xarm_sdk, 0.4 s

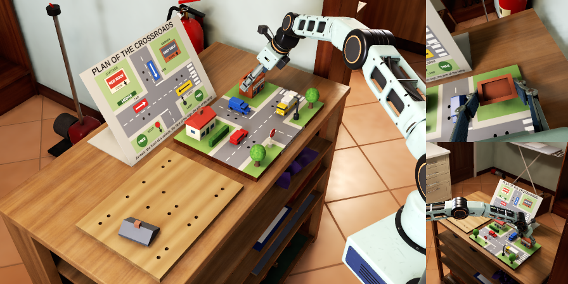R 833 -86 64, 45 21 -86, 43 -90 0, 79. Camera -303 675 985, 66 -35 -66, -48 -88 -2
arm.set_servo_cartesian([833.3, -85.6, 63.8, 179.9, -30.2, 25.4])
arm.set_gripper_position(486)

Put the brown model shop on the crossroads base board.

arm.set_servo_cartesian([833.6, -85.5, 60.9, 180.4, -29.9, 25.1])
arm.set_gripper_position(592)
